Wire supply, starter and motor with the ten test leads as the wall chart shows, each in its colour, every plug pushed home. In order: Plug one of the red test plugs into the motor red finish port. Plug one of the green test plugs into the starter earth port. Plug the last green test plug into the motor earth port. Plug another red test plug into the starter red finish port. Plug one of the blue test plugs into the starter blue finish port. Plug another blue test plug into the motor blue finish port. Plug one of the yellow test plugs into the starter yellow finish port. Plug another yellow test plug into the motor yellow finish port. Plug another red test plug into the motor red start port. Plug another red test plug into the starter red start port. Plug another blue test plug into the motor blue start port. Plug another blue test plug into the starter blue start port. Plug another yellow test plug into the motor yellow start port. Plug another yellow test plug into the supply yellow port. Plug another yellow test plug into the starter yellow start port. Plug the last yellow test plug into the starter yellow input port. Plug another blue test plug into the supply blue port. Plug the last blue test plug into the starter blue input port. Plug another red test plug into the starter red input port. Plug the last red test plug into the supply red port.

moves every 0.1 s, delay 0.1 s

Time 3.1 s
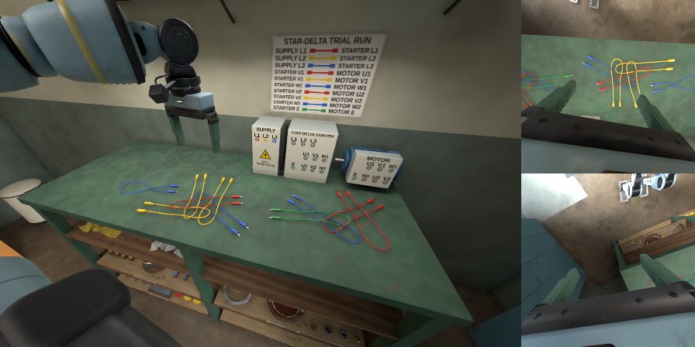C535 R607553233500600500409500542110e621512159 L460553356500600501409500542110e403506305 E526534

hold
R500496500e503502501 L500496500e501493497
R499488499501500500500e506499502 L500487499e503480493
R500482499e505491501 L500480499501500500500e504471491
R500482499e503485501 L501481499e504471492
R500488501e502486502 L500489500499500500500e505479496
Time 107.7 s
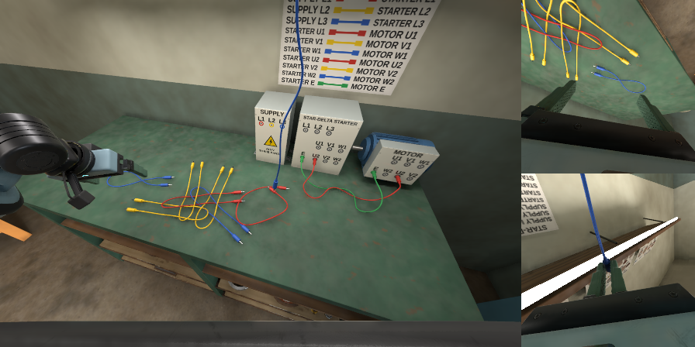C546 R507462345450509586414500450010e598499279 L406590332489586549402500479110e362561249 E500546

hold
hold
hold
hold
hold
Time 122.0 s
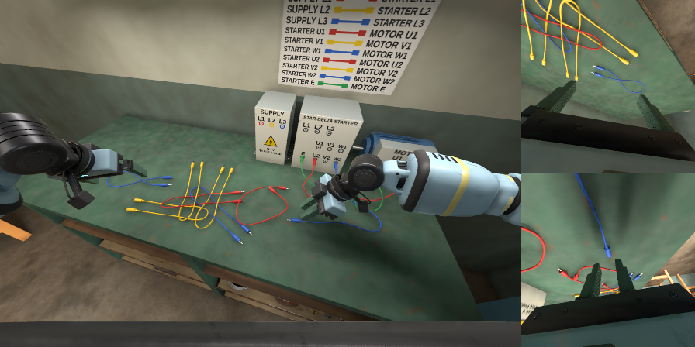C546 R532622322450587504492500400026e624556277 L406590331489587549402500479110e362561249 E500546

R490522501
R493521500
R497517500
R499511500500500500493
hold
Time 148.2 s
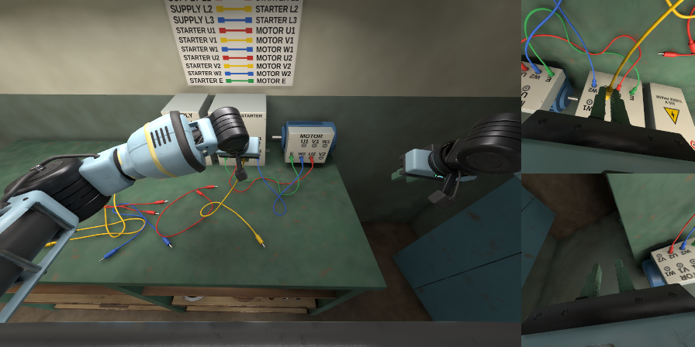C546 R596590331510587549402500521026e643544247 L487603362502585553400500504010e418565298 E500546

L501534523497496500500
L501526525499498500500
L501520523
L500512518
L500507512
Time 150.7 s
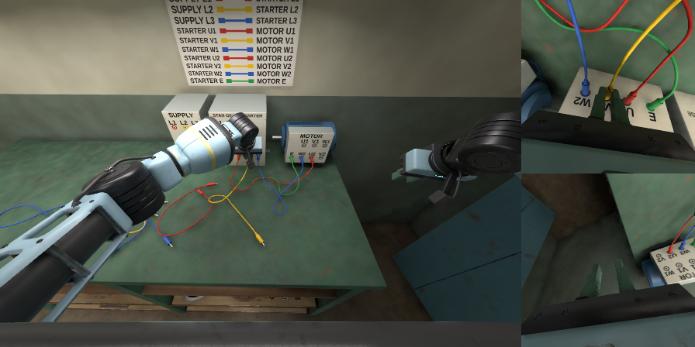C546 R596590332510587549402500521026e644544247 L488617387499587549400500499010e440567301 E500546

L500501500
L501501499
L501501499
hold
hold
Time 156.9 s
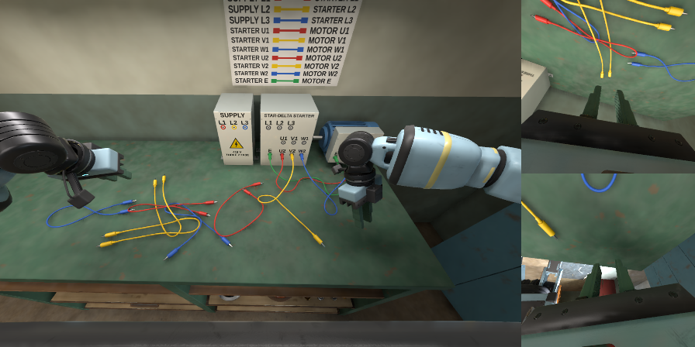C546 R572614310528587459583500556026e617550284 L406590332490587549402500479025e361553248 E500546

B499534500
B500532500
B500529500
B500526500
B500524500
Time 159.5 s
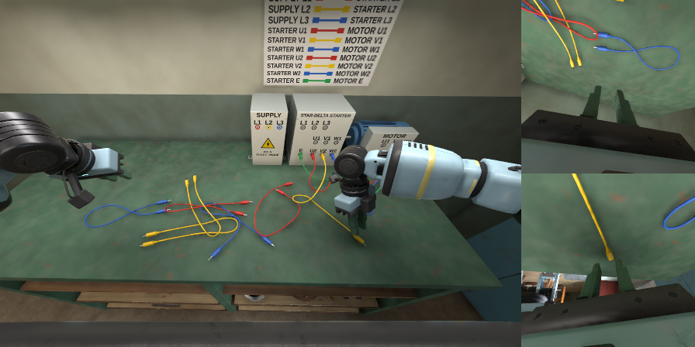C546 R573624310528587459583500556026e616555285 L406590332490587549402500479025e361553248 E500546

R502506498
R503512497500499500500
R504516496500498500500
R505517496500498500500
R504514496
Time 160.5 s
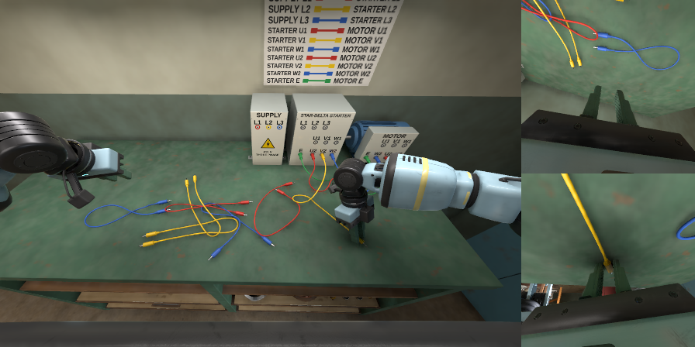C546 R575633307529587459581500559019e617559283 L406590332490587549402500479025e361553248 E500546

hold
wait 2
R500499500
R500492500e500493501
R500483500
R500470500
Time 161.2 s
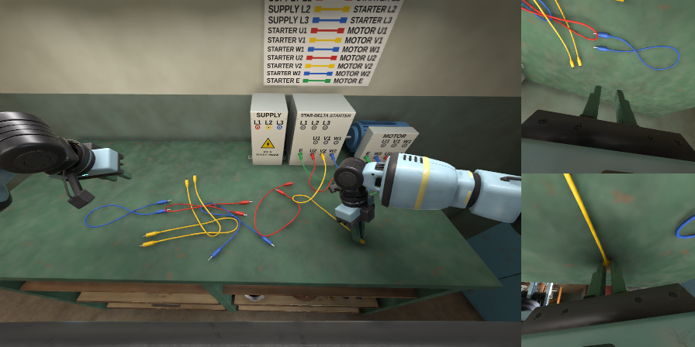C546 R575631307529587459581500559010e617558283 L406590332490587549402500479025e361553248 E500546

R500460500500501500500
R502455503500504500500
R505457505499510500500e505474497
R510469509499520500500e506475495
R515482514500529500500e508488493
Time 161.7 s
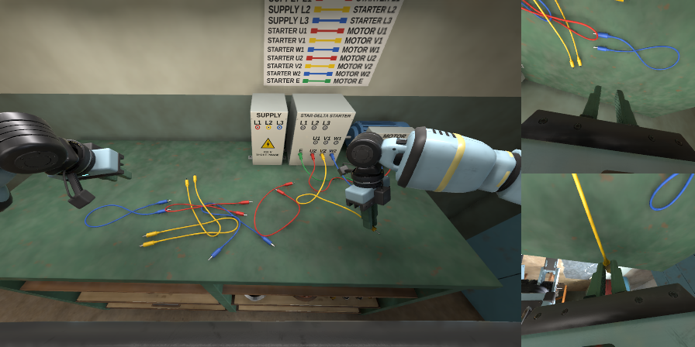C546 R577611308526587458585500553010e620548282 L406590332490587549402500479025e361553248 E500546

R518493516500533500500e509498492
R518499516499533500500
R517501517500533499500
R517503517500534499500
R518502517500534500500
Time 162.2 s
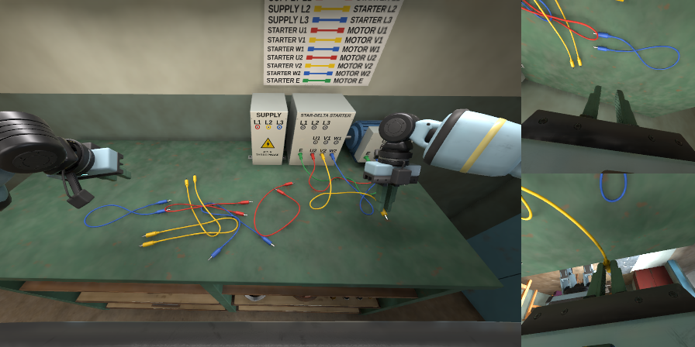C546 R586606317495586450599500490010e625546276 L406590331490587549402500479025e361553248 E500546

R519502518500534500500e508501491
R518503518500534500500e508500491
R518502518500534500500
R518503517500533499500
R519502518500534499500
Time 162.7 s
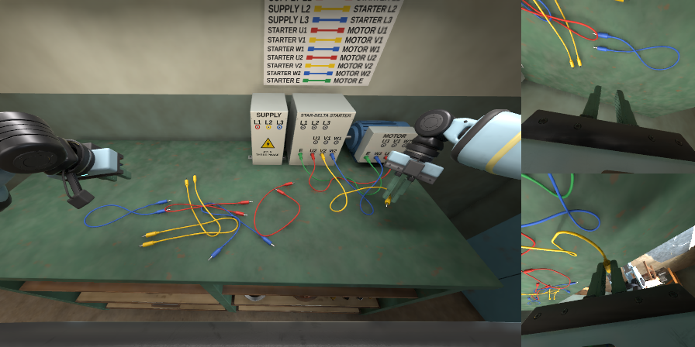C546 R595608326468586461577500436010e629547272 L406590331490587549402500479025e361553248 E500546

R519502519500534500500
R519502519500534500500
R519502518500534500500
R519502518500534500500
R519502519500534500500
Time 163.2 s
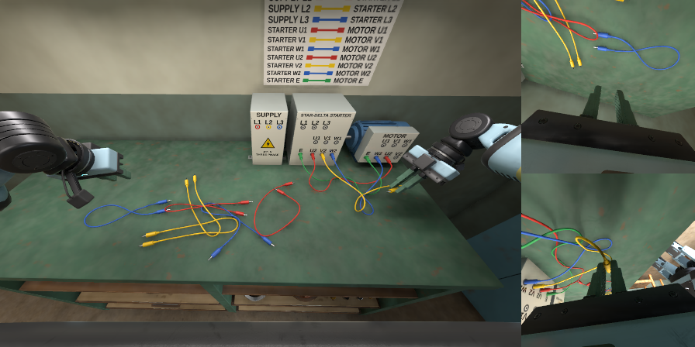C546 R605609336451587488523500403010e634549266 L406590331490587549402500479025e361553248 E500546

R520503519500534500500e508498487
R520503519500534500500e507496488
R520502518500534500500
R521503518499534499500
R521503518499534500500
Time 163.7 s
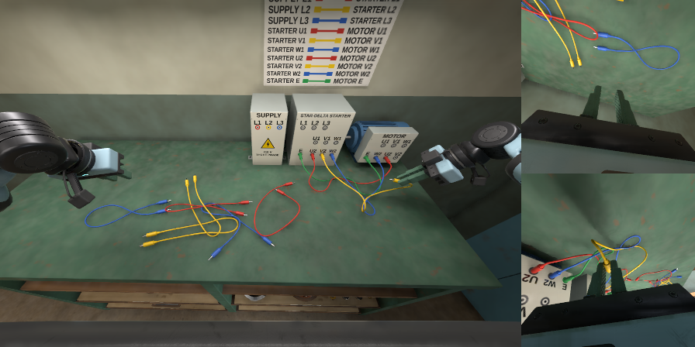C546 R617611348455586523455500411010e639549258 L406590332490587549402500479025e361553248 E500546

R521502518500534500500
R521503518500534500500
R521503518499534500500e500495501
R521503518499534500500e498493505
R520504522500534499500e494495512
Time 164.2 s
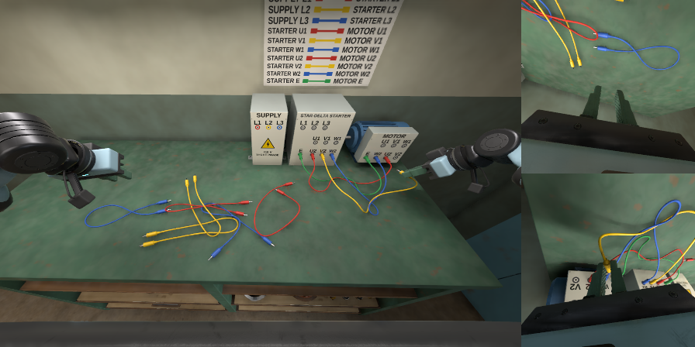C546 R629612357477587544410499456010e639547257 L406590331490587549402500479025e361553248 E500546

R519506525500531499500e489497520
R516511528499524500500
R511513529500517500500
R505511522500509499500
R502507513
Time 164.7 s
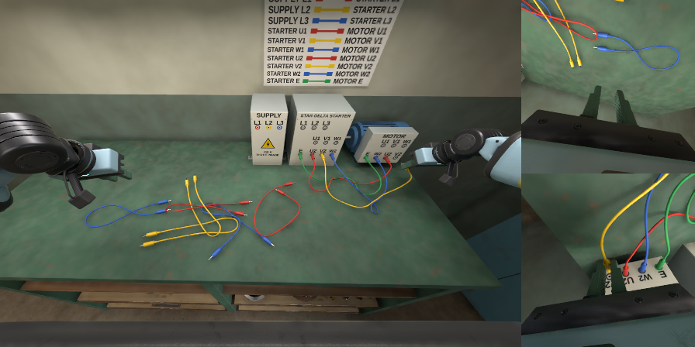C546 R636617372499587550400500499010e631549270 L406591332490587549402500479025e361553248 E500546

R501503506500501500500
hold
hold
hold
hold
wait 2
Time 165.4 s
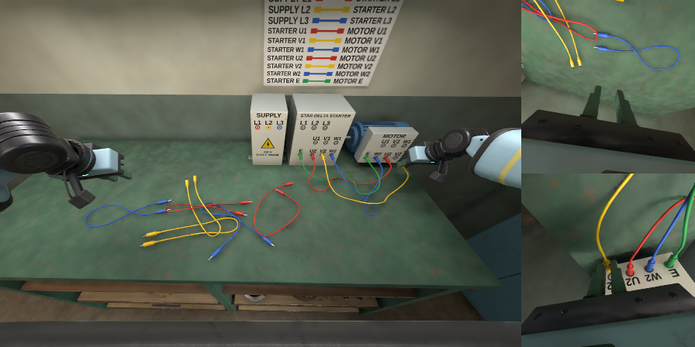C546 R637618374500587550400500500010e629550272 L406590332490587549402500479025e361553248 E500546

R501500504
R501500508
R500500509
R501500507
R501500507
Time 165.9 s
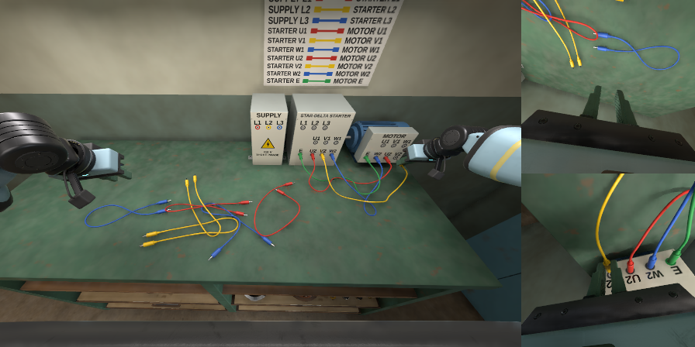C546 R637618377500587550400500500010e627551274 L406590332490587549402500479025e361553248 E500546

R501500507
R500500509
R500500511
R500500513
R500500513
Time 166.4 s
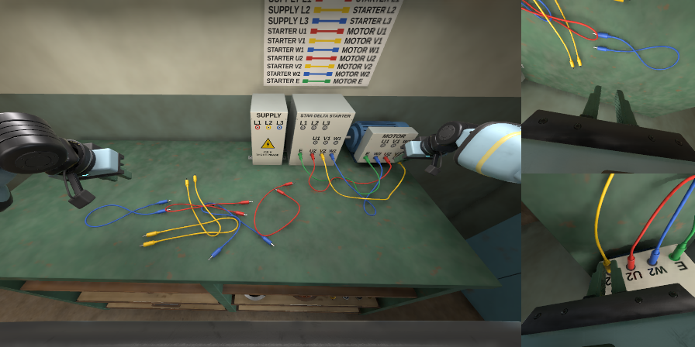C546 R637618382500587549400500500010e621554281 L406590332490587549402500479025e361553249 E500546

hold
hold
R500500504
R500500500
R500500499
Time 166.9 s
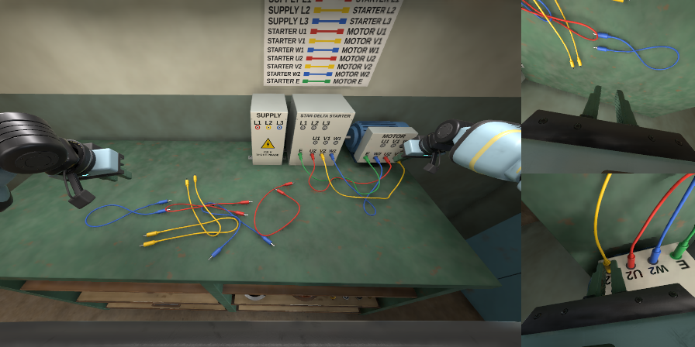C546 R637618382500587549400500500010e621554281 L406590332490587549402500479025e361553248 E500546

hold
hold
hold
hold
R499500500500500500514
R500498500500500500516
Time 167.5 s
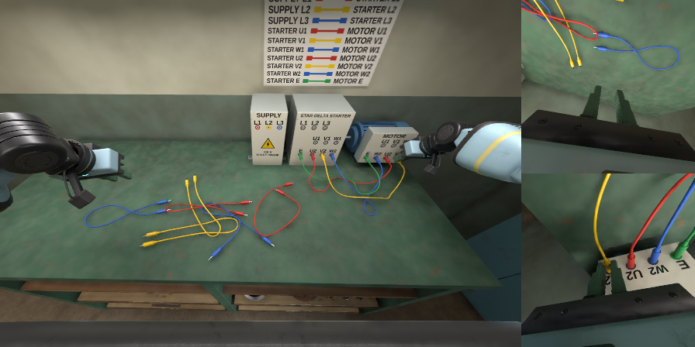C546 R637618382500587550400500500020e621554280 L406590332490587549402500479025e361553248 E500546

R500493496
R499487490500499500500
R490480482500497500500e523479477
R478477477500495500500e525477471
R463483478500491501500e519483476
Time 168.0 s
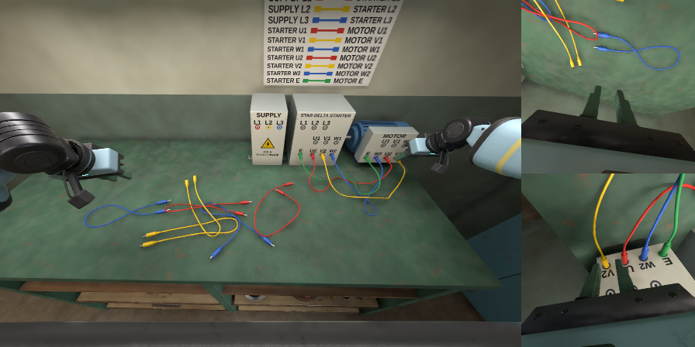C546 R632609375499586550400501496026e630545271 L406590331490587549402500479025e360553248 E500546

R451492483500488501500e510489487
R445499487499486500500
R443500488499485500500
R442499488500485500500
R442499487500485501500
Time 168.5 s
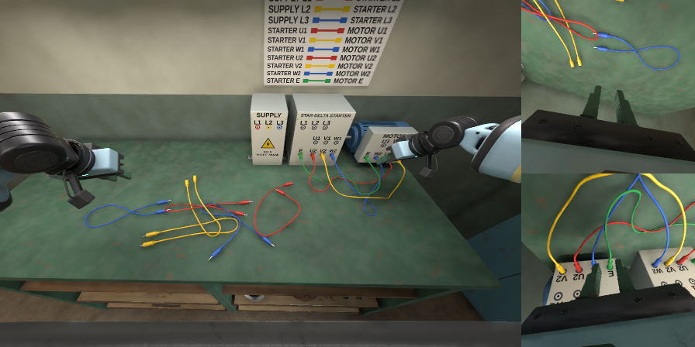C546 R604608367486587548404501471026e633542267 L406590332490587549402500479025e361553248 E500546

R441500486500485501500e495496507
R440500487500485500500e492494510
R439500487500485500500e489496514
R439500486500485501500e487497516
R441501486500485500500
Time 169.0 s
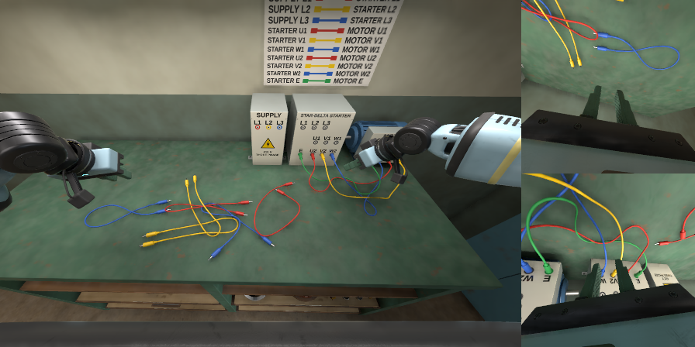C546 R571608359473587542416500446026e628540273 L406590331490587549402500479025e361553248 E500546

R442499487500485500500
R444500487499485500500
R445500487500485501500e480499519
R445500487500486501500e477497520
R448501488500487500500e475498520
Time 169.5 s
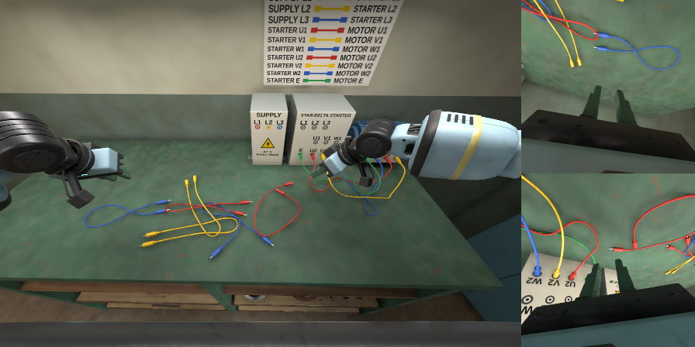C546 R544608352463586534432500427026e620540281 L406590332490587549402500479025e361553248 E500546

R455507489500489500500
R465513492500491500500
R480515496500495500500
R492512499
R499507499
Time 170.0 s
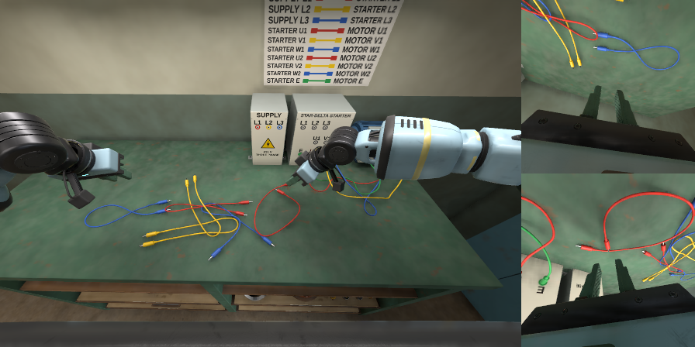C546 R525613348459587528444500417026e609542290 L406590332490587549402500479025e361553248 E500546

hold
hold
R500500501500499500500
hold
hold
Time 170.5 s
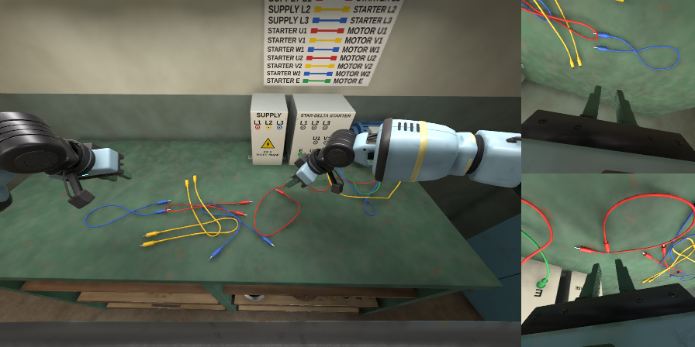C546 R525614348458587528445500417026e609543290 L406590332490587549402500479025e361553248 E500546

hold
R499506501500501500500
R497513502500502500500
R495519504500502500500
R494522505500502500500e490508506
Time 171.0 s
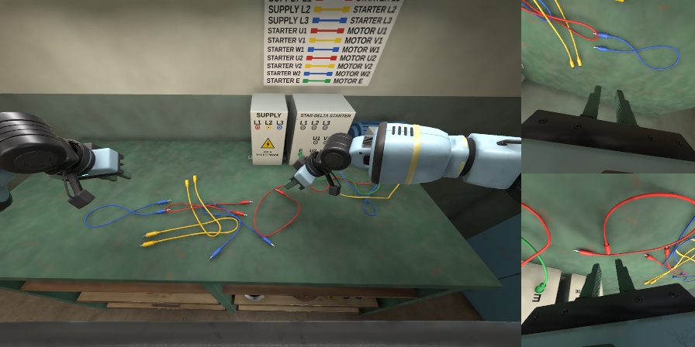C546 R524619349459587528443500418026e607546291 L406590332490587549402500479025e361553248 E500546

R495524504500503500500
R495524503
R495523504500501500500
R494520505
R494513505
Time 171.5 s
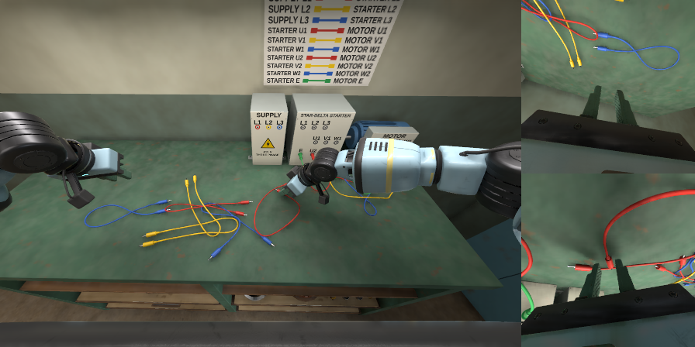C546 R521630351460587529441500419026e603551293 L406590332490587549402500479025e361553248 E500546

R495506504
R496502503
hold
R499501500500500500493
hold
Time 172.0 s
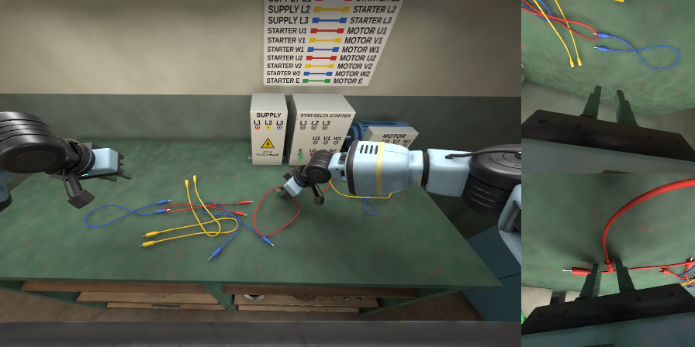C546 R519633353460587530441500419024e599554295 L406590332490587549402500479025e360553248 E500546

hold
hold
R500501500500500501480
hold
hold
hold
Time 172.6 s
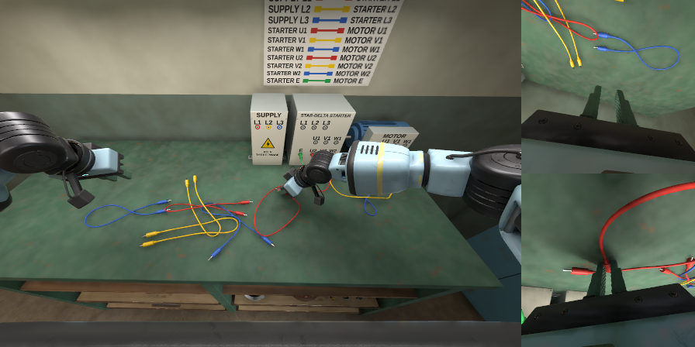C546 R519633353459586530441500419010e600554295 L406590332490587549402500479025e361553248 E500546

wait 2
R504500496498500498500
R508500492497500496500
R513498490497500495500e505490498
R516497489496500495500e506489498
R516497489496500495500
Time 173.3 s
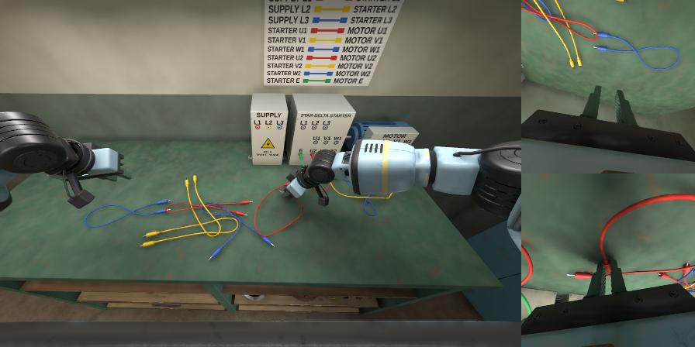C546 R524632349464590527441500419010e601552294 L406590332490587549402500479025e361553248 E500546

R514497490496500495500
R508490494
R504483498499500499500
R511474502500503500500
R522468505500507500500
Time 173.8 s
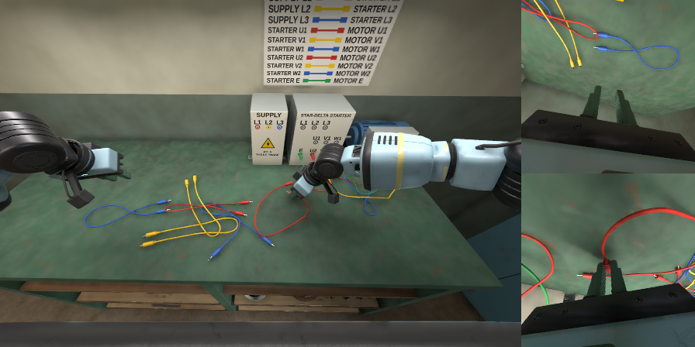C546 R530625346470593523439500421010e606545291 L406590331490587549402500479025e361553248 E500546

R535471507501511501500e525483483
R545481509501513502500e527487480
R551486511501515502500
R552487511502516502500
R554486511502517501500
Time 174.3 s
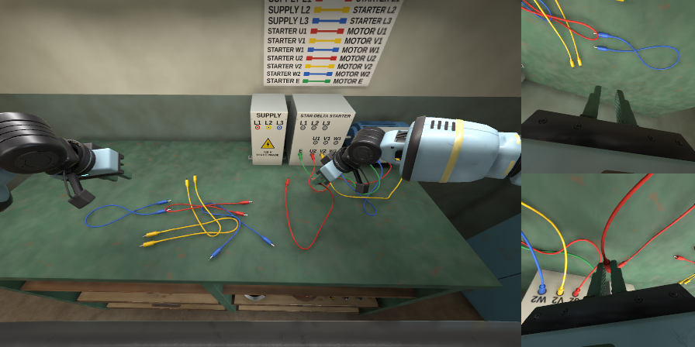C546 R551615351474591531423500436010e618540283 L406590332490587549402500479025e361553248 E500546

R555486511502517501500e523495476
R555486511502517501500e519496479
R556486512502517501500e517498480
R556487511502517500500e515499481
R554486511502516500500e512497483
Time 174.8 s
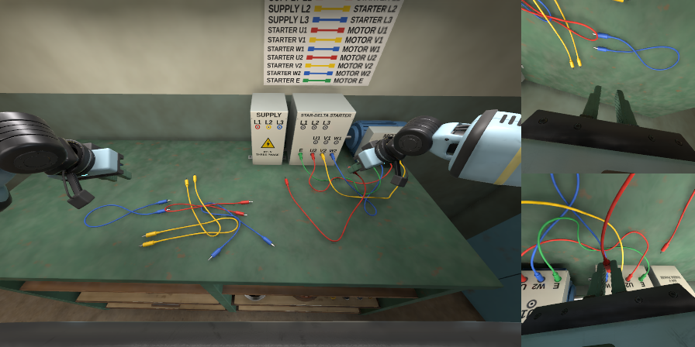C546 R582606357483589542407499464010e630538271 L406590331490587549402500479025e361553248 E500546

R553487510502516500500e510498485
R551487511502516500500e508498487
R550490514502515500500e504501494
R546493517502514500500e500501500
R532500522502510500500e494502509
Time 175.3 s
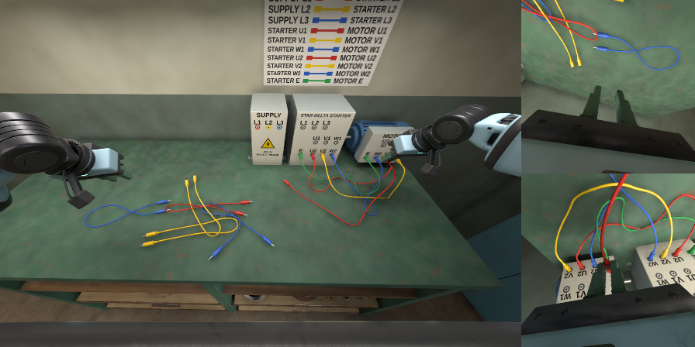C546 R610600364496587548400500492010e635538264 L406590332490587549402500479025e361553248 E500546

R519506527502506500500e487503520
R508510522
R502504515
R500503506
hold
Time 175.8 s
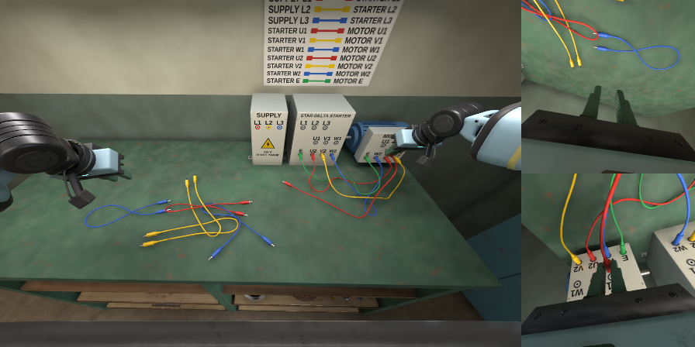C546 R617603375499587550400500500010e630540271 L406590332490587549402500479025e361553248 E500546

hold
hold
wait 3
R500500504
R500500508
R500501509
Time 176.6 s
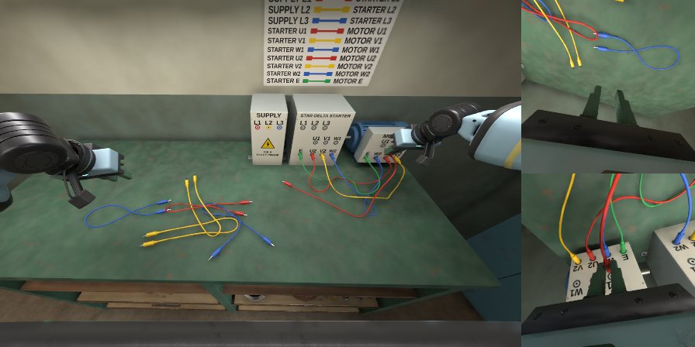C546 R617603376499586550400500499010e628540273 L406590332490587549402500479025e361553248 E500546

R501500508
R500500507
R500500507
R500500509
R500500511
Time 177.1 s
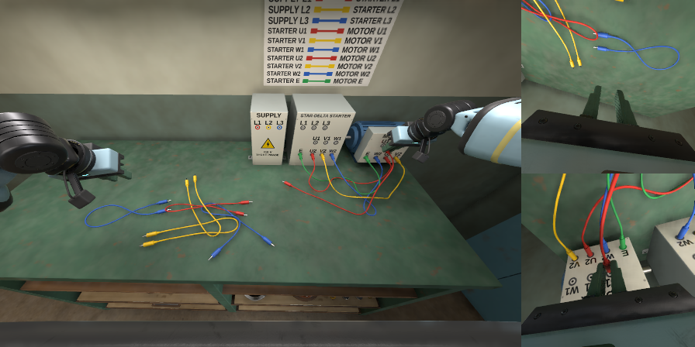C546 R617603380500587550400500500010e625542277 L406590332490587549402500479025e361553248 E500546

R499500512
R499500512
hold
hold
R499500502
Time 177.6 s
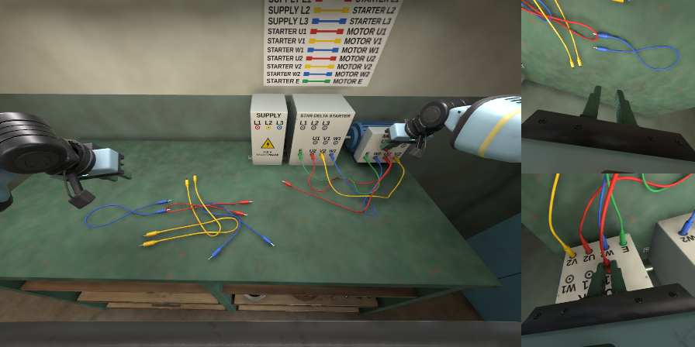C546 R617603383500587549400500500010e622543280 L406590332490587549402500479025e361553249 E500546

R499500499
R499500498501500500500
hold
hold
R499499499500500500514
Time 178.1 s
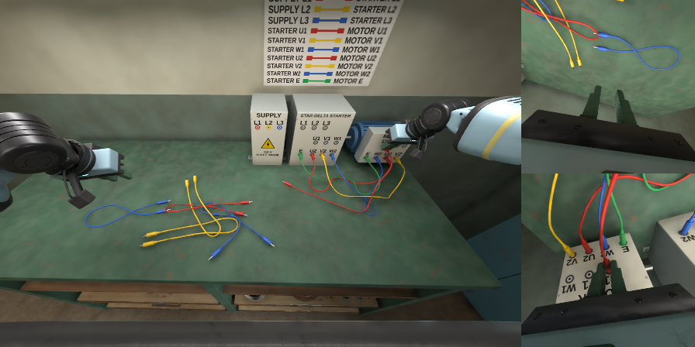C546 R617603382500586550400500500010e624542278 L406590332490587549402500479025e360553248 E500546

R499498499500500500516
R499493495
R498488490500499500500
R489482483499496500500
R478480478500493500500e514485482
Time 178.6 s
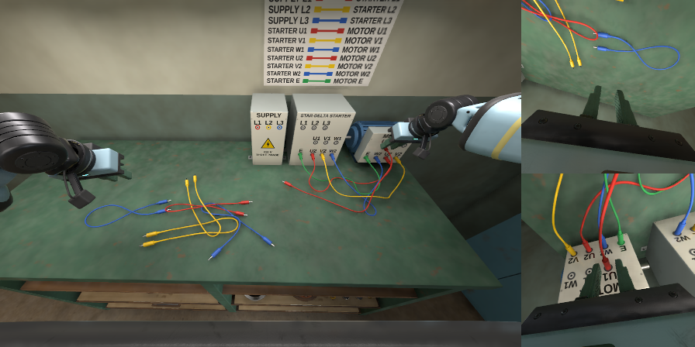C546 R615598378499587550400500498026e627539274 L406590332490587549402500479025e360553248 E500546

R463489480500489500500e509490488
R452501485499486500500e502496496
R446508489499484501500e497499503
R445510490500483501500
R444510489500483500500
